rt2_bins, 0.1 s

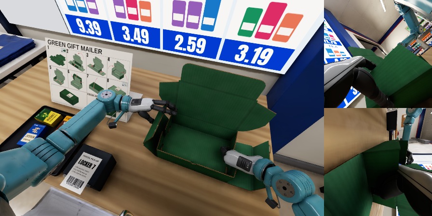R 473 -135 22, 69 4 -73, -1 100 5, 0, tips 14 41 124, 19 53 125, 5 53 125. L 488 140 105, 15 -75 -65, -13 63 -76, 96, tips 15 13 123, 21 -106 124, 4 -106 126. Base. Head 19 50. Camera 145 26 595, 61 21 -77, 33 -94 0

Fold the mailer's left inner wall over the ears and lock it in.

0 128 128 128 128 128 128 254 128 128 128 128 128 128 128 128 128 128 124 130 126 128 128 0 128 128 128 128 128 128 128 128 128 128 128 128 128 128
